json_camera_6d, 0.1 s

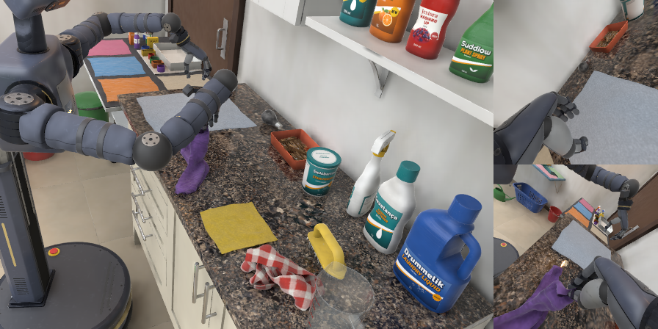R -141 -128 1307, -12 82 56, -41 -56 72, 0, tips 14 40 124, 21 50 125, 4 49 126, -13 47 122, -28 49 109. L -204 -358 1622, -12 82 56, -99 -7 -12, 45, tips 15 -17 124, 21 -76 125, 4 -77 125, -13 -77 122, -28 -78 109. Base. Camera 1509, 12 -82 -56
{"right": {"position": [-0.141, -0.128, 1.307], "rotation": [-0.905, 0.146, -0.399, -0.409, -0.557, 0.723], "gripper": 0.000, "thumb": [0.014, 0.040, 0.124], "index": [0.021, 0.050, 0.125], "middle": [0.004, 0.049, 0.126], "ring": [-0.013, 0.047, 0.122], "little": [-0.028, 0.049, 0.109]}, "left": {"position": [-0.204, -0.358, 1.622], "rotation": [0.055, 0.573, -0.818, -0.991, -0.070, -0.116], "gripper": 0.045, "thumb": [0.015, -0.017, 0.124], "index": [0.021, -0.076, 0.125], "middle": [0.004, -0.077, 0.125], "ring": [-0.013, -0.077, 0.122], "little": [-0.028, -0.078, 0.109]}, "base": [0.000, 0.000, 0.000]}

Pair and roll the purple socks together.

{"right": {"position": [-0.144, -0.126, 1.313], "rotation": [-0.905, 0.145, -0.400, -0.410, -0.550, 0.728], "gripper": 0.000, "thumb": [0.020, 0.075, 0.105], "index": [0.019, 0.028, 0.115], "middle": [0.005, 0.038, 0.120], "ring": [-0.013, 0.048, 0.122], "little": [-0.028, 0.049, 0.109]}, "left": {"position": [-0.204, -0.358, 1.623], "rotation": [0.055, 0.573, -0.818, -0.991, -0.070, -0.116], "gripper": 0.044, "thumb": [0.015, -0.017, 0.124], "index": [0.021, -0.077, 0.125], "middle": [0.004, -0.077, 0.125], "ring": [-0.013, -0.077, 0.121], "little": [-0.028, -0.078, 0.109]}, "base": [0.000, 0.000, 0.000]}
